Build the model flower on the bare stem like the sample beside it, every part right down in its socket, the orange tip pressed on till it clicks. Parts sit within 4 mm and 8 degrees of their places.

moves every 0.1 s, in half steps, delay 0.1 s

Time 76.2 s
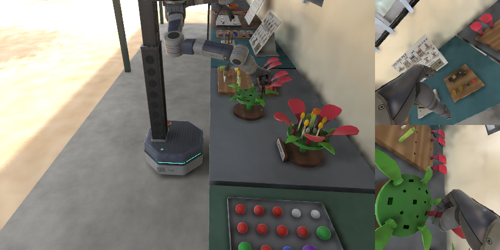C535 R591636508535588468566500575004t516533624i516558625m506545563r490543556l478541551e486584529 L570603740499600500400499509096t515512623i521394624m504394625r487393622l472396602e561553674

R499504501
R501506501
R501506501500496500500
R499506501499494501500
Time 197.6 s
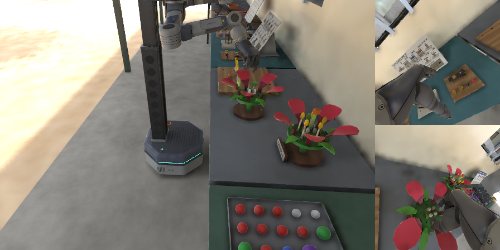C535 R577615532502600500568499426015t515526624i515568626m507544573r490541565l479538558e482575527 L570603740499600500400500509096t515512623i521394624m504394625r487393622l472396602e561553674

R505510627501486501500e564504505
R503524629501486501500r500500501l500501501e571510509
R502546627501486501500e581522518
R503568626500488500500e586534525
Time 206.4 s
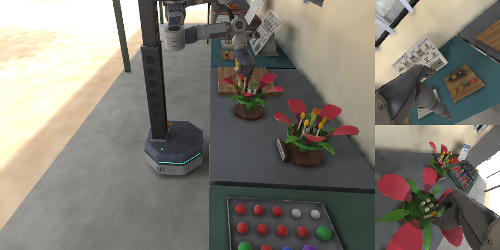C535 R572625523499600503532503405003t515533625i516558626m507544566r490542559l479540553e486577528 L570603740499600500400499509096t515512623i521394624m504394625r487393622l472396602e561552674

R496504502
hold
hold
Rt500507498i501495499m500500501r500500501
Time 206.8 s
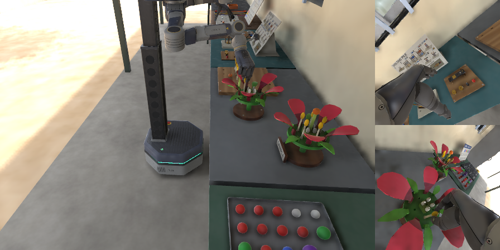C535 R572627523499600503533503406003t515533625i516558626m507544566r490542559l479540553e486578528 L570603740499600500400499509096t515512623i521394624m504394625r487393622l472396602e561552674

hold
hold
hold
Rt500503499i500497499
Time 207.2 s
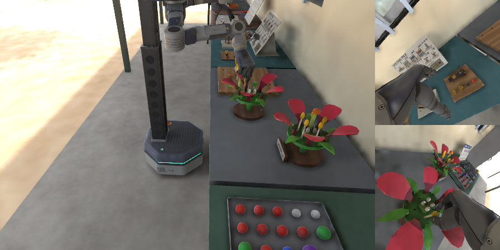C535 R572627523499600503533503406003t515533624i516559626m507544567r490542560l479540554e486578528 L570603740499600500400499509096t515512623i521394624m504394625r487393622l472396602e561552674

Rt501500500i500500499
Rt500498500i500502500
Rt500497500i500503500
Rt500496500i500504500
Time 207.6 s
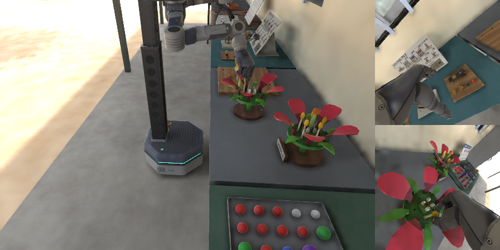C535 R572627523499600503533503406005t515532625i516560626m507544567r490542560l479540554e486578528 L570603740499600500400499509096t515512623i521394624m504394625r487393622l472396602e561552674

Rt500493500i499508500m500500502r500499502l500500501
Rt500496500m500499503r500498503l500499502
Rm500499505r500499505l501498503
Rl501498503
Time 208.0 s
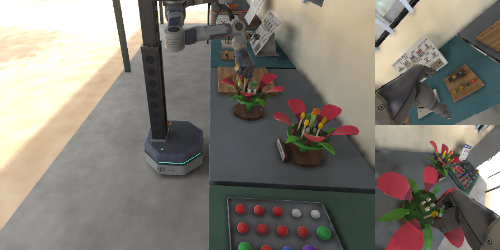C535 R572627523499600503533503406015t515526625i515567626m507544569r490541561l478540555e486578528 L570603740499600500400499509096t515512623i521394624m504394625r487393622l472396602e561552674

Rr500500502
Rm499500502r500500502l500500502
hold
R499492501
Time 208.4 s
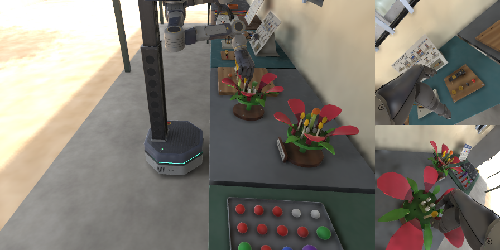C535 R572627523499600503533503406015t515526625i515569626m507543572r490540565l479538558e486578528 L570603740499600500400499509096t515512623i521394624m504394625r487393622l472396602e561552674

R499482501m500501501l500501501
R499468504
R499452510500498500500e507472496
R501454525500492500500
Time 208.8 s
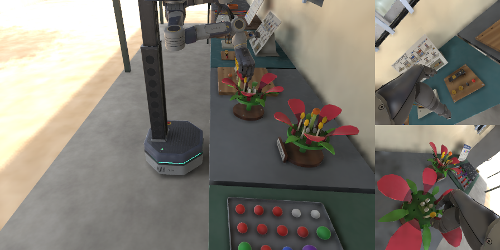C535 R572622523499600504533504406016t515526625i515569626m506544574r490540566l478539560e487575527 L570603740499600500400499509096t515512623i521394624m504394625r487393622l472396602e561552674

R503470549500486500500
R506486576500478500500
R508494597497470500500e524496501
R510498610497466500500e535496503
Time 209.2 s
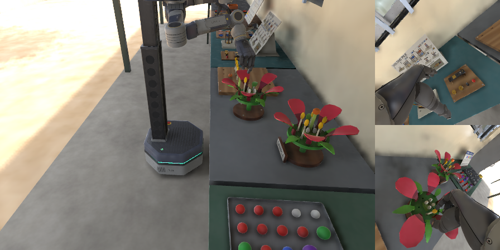C535 R573617533499600503543503410016t515526625i515569626m506544574r490540566l478539560e488574527 L570603740499600500400499509096t515512623i521394624m504394625r487393622l472396602e561552674

R510498616499466499500e544500505
R510498616500466500500e551500507
R510500616500466500500e555502508
R510504616499464499500e563504515
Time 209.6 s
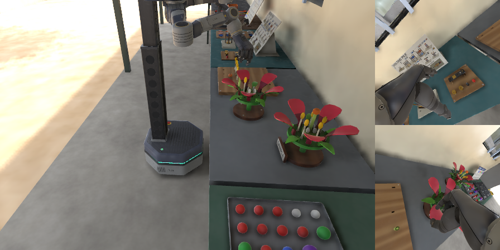C535 R575616557499600501564502424016t515526625i515569626m506544574r490540566l478539560e497573528 L570603740499600500400499509096t515512623i521394624m504394625r487393622l472396602e561553674

R510512616499464499500e569508520
R508530614501466499500e569514526
R510554613501466499500e568524530
R510572607500468500500
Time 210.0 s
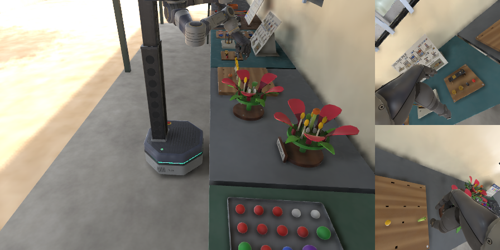C535 R578622585499600500584501446016t515526625i515569626m506544574r490540566l478539560e515576534 L570603740499600500400499509096t515512623i521394624m504394625r487393622l472396602e561553674

R508582600499470499500
R506582579500476497500
R502574548501484499500e519534523
R499554521e508520512
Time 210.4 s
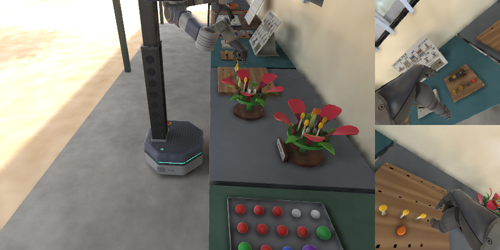C535 R580637603500600499593500463016t515526625i515569626m506544574r490540566l478539560e524584541 L570603740499600500400499509096t515512623i521394624m504394625r487393622l472396602e560553674

R499530507
R499514501
R497504500
hold
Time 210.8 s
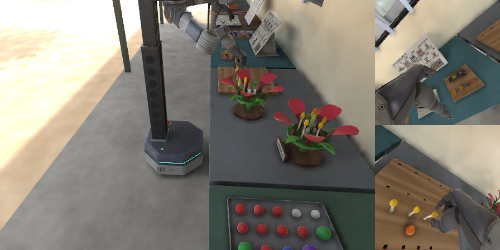C535 R580646606500600500594500466016t515526625i515569626m506544574r490540566l478539560e525587543 L570603740499600500400500509096t515512623i521394624m504394625r487393622l472396602e561552674

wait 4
R499498499
hold
hold
R497500500
